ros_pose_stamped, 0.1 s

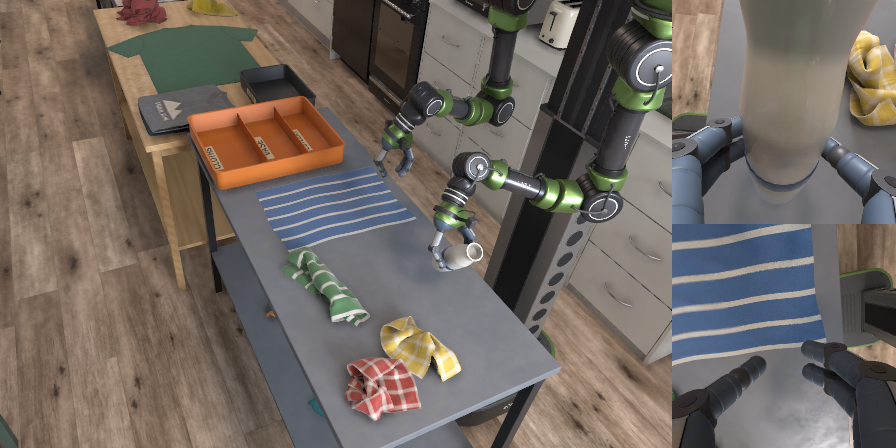R 400 -171 162, 0 0 -100, -100 10 0, 31, tips 0 -25 146, 12 24 146, -12 23 146. L 422 188 137, 0 43 -90, 100 1 0, 53, tips 0 35 145, 12 -34 146, -12 -37 146. Base. Camera 1150 924 1083, -35 -67 -65, -90 42 5
right_pose: {position: {x: 0.4000, y: -0.1713, z: 0.1623}, orientation: {x: -0.671, y: 0.741, z: 0.002, w: 0.001}}
right_gripper: {position: 0.0310}
right_thumb: {thumb_x: 0.0000, thumb_y: -0.0246, thumb_z: 0.1455}
right_index: {index_x: 0.0115, index_y: 0.0236, index_z: 0.1464}
right_middle: {middle_x: -0.0115, middle_y: 0.0234, middle_z: 0.1463}
left_pose: {position: {x: 0.4222, y: 0.1878, z: 0.1370}, orientation: {x: -0.687, y: -0.693, z: -0.155, w: 0.156}}
left_gripper: {position: 0.0526}
left_thumb: {thumb_x: 0.0000, thumb_y: 0.0345, thumb_z: 0.1447}
left_index: {index_x: 0.0115, index_y: -0.0338, index_z: 0.1462}
left_middle: {middle_x: -0.0115, middle_y: -0.0365, middle_z: 0.1463}
base: {forward: 0.0000, left: 0.0000, turn_left: 0.000}

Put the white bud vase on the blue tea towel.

right_pose: {position: {x: 0.3998, y: -0.1713, z: 0.1623}, orientation: {x: -0.671, y: 0.741, z: 0.002, w: 0.001}}
right_gripper: {position: 0.0315}
right_thumb: {thumb_x: 0.0000, thumb_y: -0.0249, thumb_z: 0.1456}
right_index: {index_x: 0.0115, index_y: 0.0237, index_z: 0.1468}
right_middle: {middle_x: -0.0115, middle_y: 0.0240, middle_z: 0.1464}
left_pose: {position: {x: 0.4376, y: 0.1532, z: 0.1319}, orientation: {x: -0.697, y: -0.704, z: -0.098, w: 0.097}}
left_gripper: {position: 0.0377}
left_thumb: {thumb_x: 0.0000, thumb_y: 0.0149, thumb_z: 0.1398}
left_index: {index_x: 0.0115, index_y: -0.0161, index_z: 0.1424}
left_middle: {middle_x: -0.0115, middle_y: -0.0197, middle_z: 0.1434}
